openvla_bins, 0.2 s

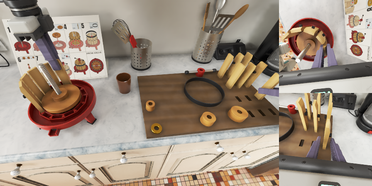R 538 -10 546, -9 -14 99, 99 -8 8, 34. L -299 -101 468, 0 68 73, -10 -73 68, 11. Base. Head 1 46. Camera 456, 0 -69 -73

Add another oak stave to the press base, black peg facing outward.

127 126 134 128 128 128 0 128 132 133 128 128 128 0 128 128 128 128 128
